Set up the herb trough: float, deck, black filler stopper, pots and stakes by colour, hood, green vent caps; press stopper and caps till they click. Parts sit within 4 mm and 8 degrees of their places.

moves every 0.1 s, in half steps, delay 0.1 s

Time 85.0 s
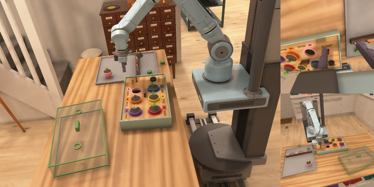C534 R454659541496600500502500600068e522563552

R422520572
R422522572501502498500
R422520570501502496500
R425520567
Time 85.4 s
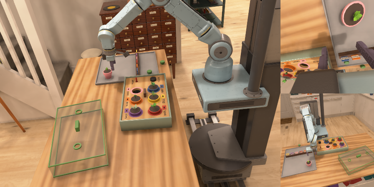C534 R436664557499600500502500600068e509576560

R442522553499500498500
R462520535
R482512518
hold
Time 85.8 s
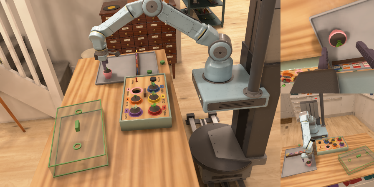C534 R427668565500600500502500600068e503585563

R501498498
hold
hold
hold
R502518499
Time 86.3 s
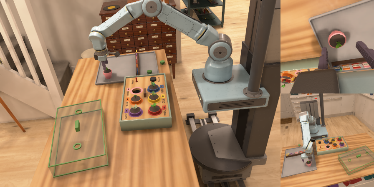C534 R427668565500600500502500600068e502586564

R502538499
R502542501
R502532501
R503524503502500501500
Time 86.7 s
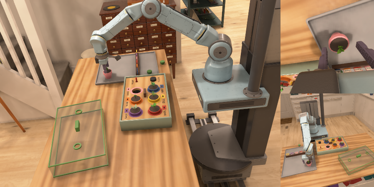C534 R427674565500600500502500600068e501588564

R501518504
R499510502
R499504502
hold
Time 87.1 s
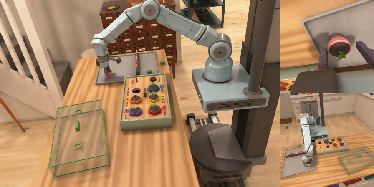C534 R427678566500600500502500600068e500590564

R500500500500500500482
hold
hold
hold
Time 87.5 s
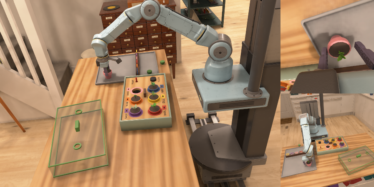C534 R427678566500600500502500600054e500590564

hold
hold
R500474500500500500496
R503450497
R517434478
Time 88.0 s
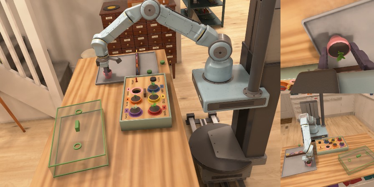C534 R427674566500600500502500600053e501587564

R532440455
R547456435
R556478425
R560488418
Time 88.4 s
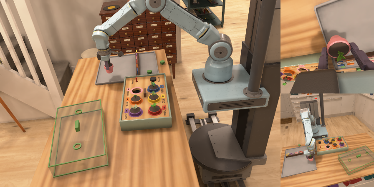C534 R434664557499600501503499600053e507578559

R560488420e535460469
R558490419
R558490419
R560488418
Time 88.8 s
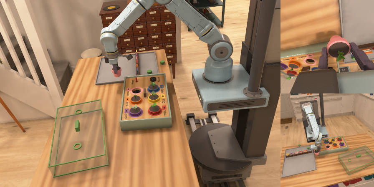C534 R449661537499600501503499600053e518567549

R560488418
R560488418
R560490420
R560494420
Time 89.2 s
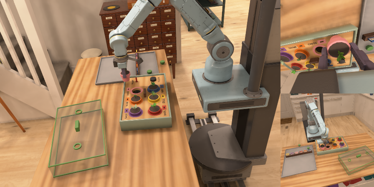C534 R461659521499600501502499600053e524562543

R553502428
R535520452
R518532476
R504524493
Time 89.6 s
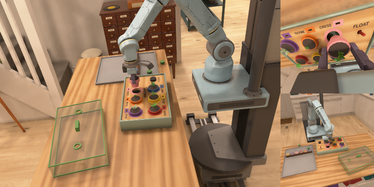C534 R472660506499600501502499600053e528559536

R500508500
hold
hold
hold
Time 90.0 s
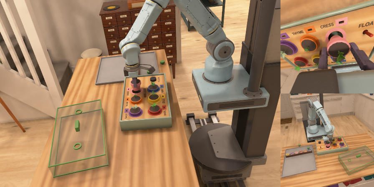C534 R472663506500600500502500600053e527560535

R498516501501498498500
R497534503
R498540501
R500536500
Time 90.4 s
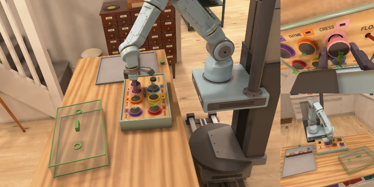C534 R472668506501600501501499600053e525562534

R500528500
R500520500
R500510500
hold
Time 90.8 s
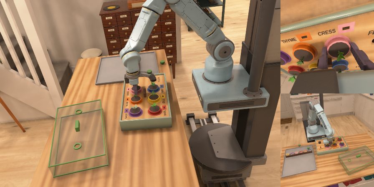C534 R472674506500600501502499600053e521565533

hold
R500500500500500500510
hold
hold
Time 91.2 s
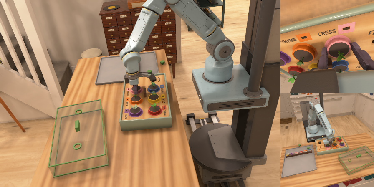C534 R472674506500600501502499600063e521565533

hold
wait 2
R501496498
R499488496
R499466498
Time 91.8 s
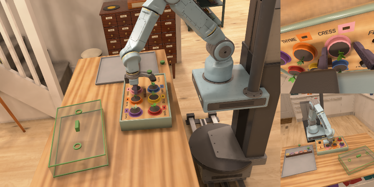C534 R472673505500600501502499600063e522564533

R500444500
R502424509
R501416519500498500460
R499436531498490499460
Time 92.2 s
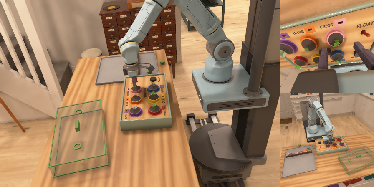C534 R472660507500600501501499600062e527560535

R500468540498480499460
R500492548500472500468
R501502551500466500500
R500508556500464500500
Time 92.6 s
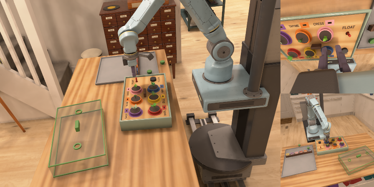C534 R472653517500600500481500598016e533555543

R502512563500464500500
R502512568500466500500
R502512570500466500500
R501512567500464500500e501502544
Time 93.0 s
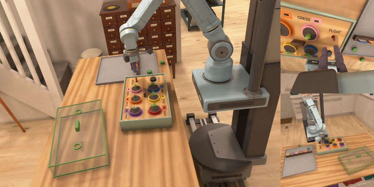C534 R472656530500600500459500591016e533555548

R501512567500464500500
R502514570500466500500
R502514568500464500500
R502512568500464500500
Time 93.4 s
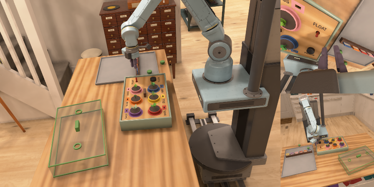C534 R472658545500600500436500576016e533556558

R500512569500466500500
R501512567499466502500
R501512567499464502500
R502514568502464501500
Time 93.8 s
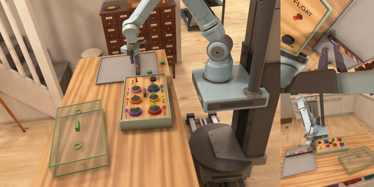C534 R473661562500600500415500553016e534558569

R501514567502464501500
R502512568500464500500
R502512570500466500500
R501514567500466500500
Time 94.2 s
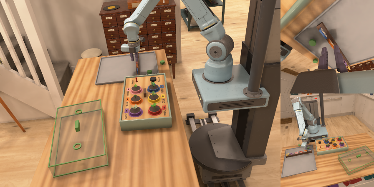C534 R473664577500600501404500528016e535561578

R501512565500464500500
R502512563500466500500
R502512557500468500500
R500518540500478500500
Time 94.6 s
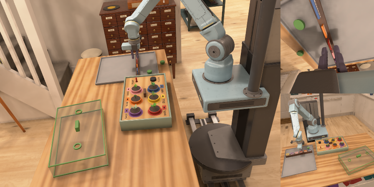C534 R473667589500600500400500506016e535563585

R501520523500490500500
R502514509
hold
hold
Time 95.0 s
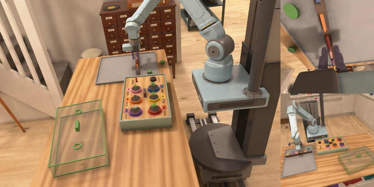C534 R474670594500600500400500498016e535566590

hold
R500500500
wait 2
R500516494
R501532490
R498532493
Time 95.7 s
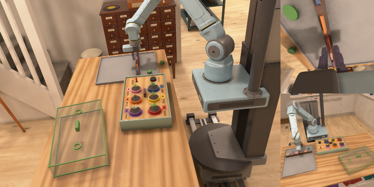C534 R474673593500600500400500498016e534567590

R496524499
hold
hold
R500500500502500501484
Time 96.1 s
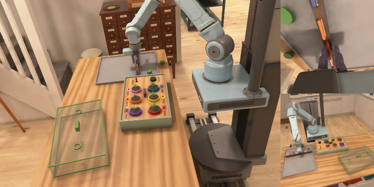C534 R473677592500600500400500498016e531569591

hold
hold
hold
hold
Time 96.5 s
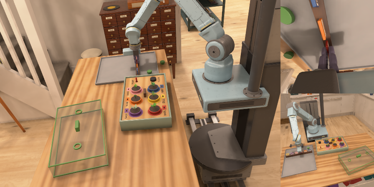C534 R473677592500600501400500498004e531569590

hold
hold
hold
R500474500
R501444498
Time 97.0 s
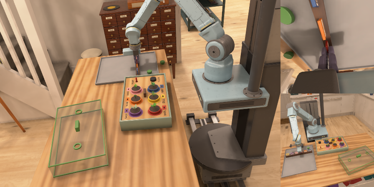C534 R473676592500600501400500498004e531569590

R502418494
R504410487
R510420459498500499500
R519442431
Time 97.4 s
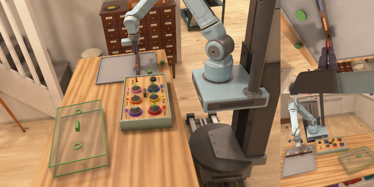C534 R474658590500600501400500498004e539561586

R523470411
R525490403
R526498399500502500500e510482459
R527498397
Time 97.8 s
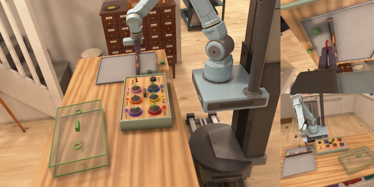C534 R480653567500600501400500499004e545553573

R529500398
R526500401
R526498401
R526498399
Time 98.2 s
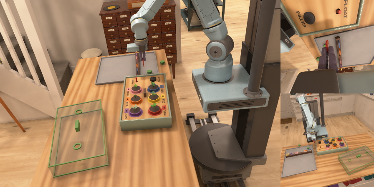C534 R486652545500600501400500499004e546550563

R526500399500502500500
R526500399
R528498402
R526498401498500499500
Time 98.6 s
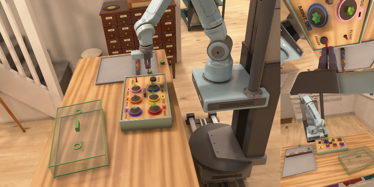C534 R492652523499600501400499500004e546549554

R527498397499502498500
R526500399
R528500400
R526500399
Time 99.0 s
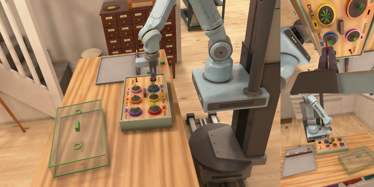C534 R497652503500600501400500501004e544550547

R526498399
R527504404500502500500
R525524411
R518546426e454530453
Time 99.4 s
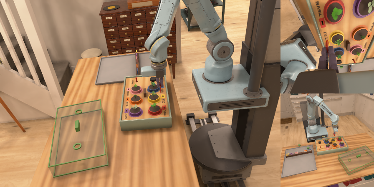C534 R504654479500600501400500502004e537554534

R511550457e460528467
R505542483
R501524496
R500510500
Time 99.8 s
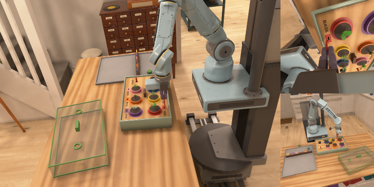C534 R505663473500600501400500502004e531559528

hold
R500502500
hold
R500500500
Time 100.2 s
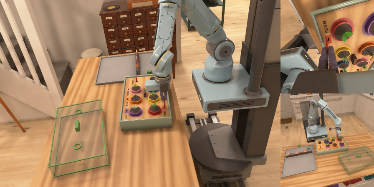C534 R505663473500600501400500502004e530559528

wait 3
R498504501
R498510501
R498512501502500501500
R500510500
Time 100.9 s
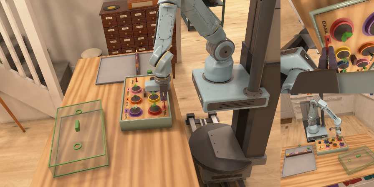C534 R505665473500600501400500502004e529560527

R500510500
R500510500
R500512500
R500514500
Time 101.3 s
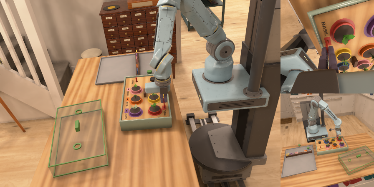C534 R505667473500600501400500502004e528560526

R500512500500500500500
R500510500
R500510500
R500510500
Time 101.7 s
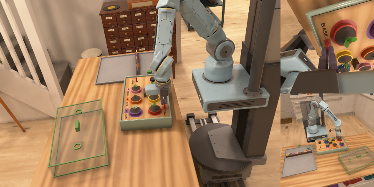C534 R505669473500600501400500502004e528561526

R499506502
hold
hold
R500500500500500500510
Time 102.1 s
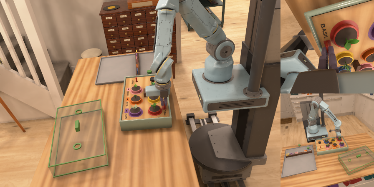C534 R505671473500600501400500502004e527562525

R500500500500500500503
hold
hold
hold
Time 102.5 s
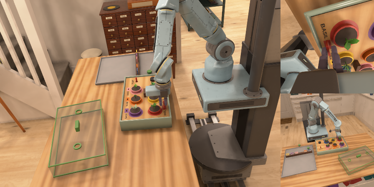C534 R505671473500600501400500502008e527562525

hold
hold
R502496501
R504486501
R501464502
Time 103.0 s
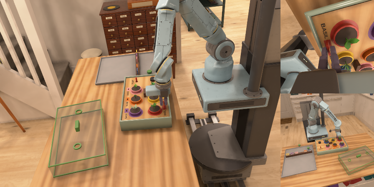C534 R505669473500600501400500502008e528561526

R497446510500500500508
R491452543
R482472580
R477490602
